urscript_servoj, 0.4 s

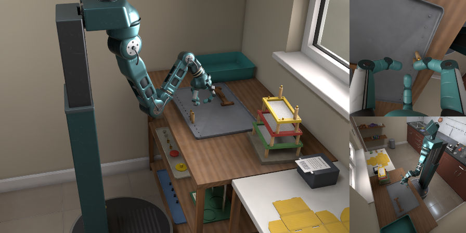R joints -27 15 122 -26 -103 -153, 439 132 108, 0 0 -100, -97 23 0, 28, tips 0 -22 136, 19 11 136, -19 11 136. Torso joints 618. Base. Camera -92 -1473 1056, 21 83 -52, 97 -24 0
servoj([-0.4752, 0.2636, 2.1266, -0.4493, -1.8012, -2.6696])
rq_move(206)
set_thumb([0.000, -0.022, 0.136])
set_index([0.019, 0.011, 0.136])
set_middle([-0.019, 0.011, 0.136])
set_torso([0.618])
set_base([0.000, 0.000, 0.0000])

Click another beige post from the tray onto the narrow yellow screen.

servoj([-0.5880, 0.1504, 2.1214, -0.4874, -1.7270, -2.5534])
set_index([0.020, 0.011, 0.136])
set_middle([-0.020, 0.011, 0.136])
